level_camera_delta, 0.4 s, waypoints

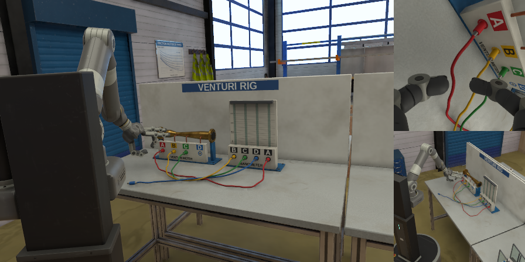R -270 385 1497, 50 79 35, 78 -59 21, 27, tips 0 -26 158, 30 125 157, 0 24 161, -30 122 160. Base. Camera 479, -1 20 98, 100 6 0

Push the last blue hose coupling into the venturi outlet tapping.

R492500413490455522501t500500500i500500500m500501500r500504496 B500500500
